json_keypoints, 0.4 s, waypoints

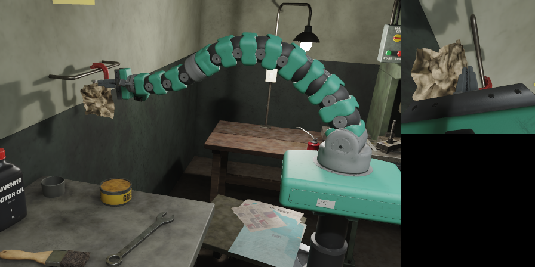R 99 897 1222, 7 99 -9, 0 9 100, 1. Camera -1177 220 1526, 92 20 -33, 23 -97 5
{"arm": {"points": [90.0, 777.4, 1232.4, 98.6, 895.6, 1211.3, 98.6, 897.5, 1232.2]}}

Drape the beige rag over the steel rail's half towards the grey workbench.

{"arm": {"points": [89.8, 777.7, 1269.8, 98.4, 896.1, 1249.7, 98.4, 897.8, 1269.6]}}
